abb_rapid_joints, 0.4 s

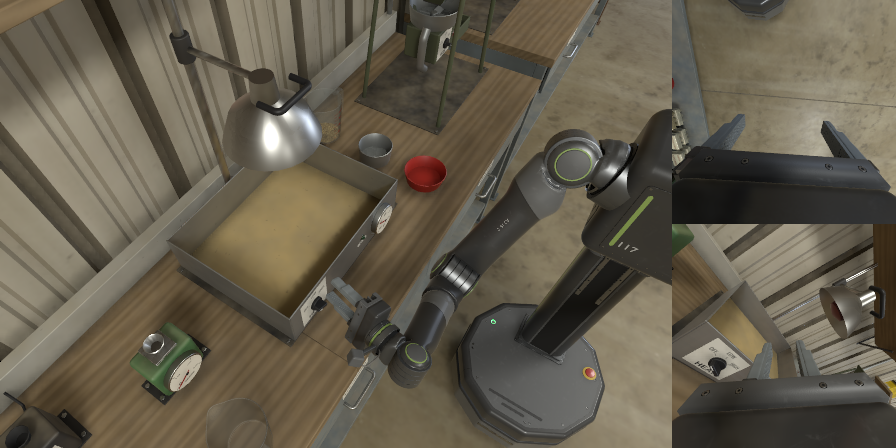R joints 30 20 83 104 109 0, 508 -519 1121, -26 -97 -2, -38 8 92, 34. L joints 46 10 65 12 -110 7, 641 234 955, 0 0 -100, 0 100 0, 110. Torso joints 805. Camera 853 -257 1953, -47 -35 -81, -56 83 -3
T_ROB_R: MoveAbsJ [30.3,19.5,83.1,103.6,109.2,-0.4], vmax, fine, tool0;
T_ROB_R: g_MoveTo 33.6;
T_ROB_L: MoveAbsJ [46.2,10.3,65.0,12.2,-110.0,7.2], vmax, fine, tool0;
T_ROB_L: g_MoveTo 110.0;
Set_torso [805.1];

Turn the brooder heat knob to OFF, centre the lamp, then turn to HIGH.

T_ROB_R: MoveAbsJ [27.5,16.1,71.4,108.6,106.6,18.5], vmax, fine, tool0;
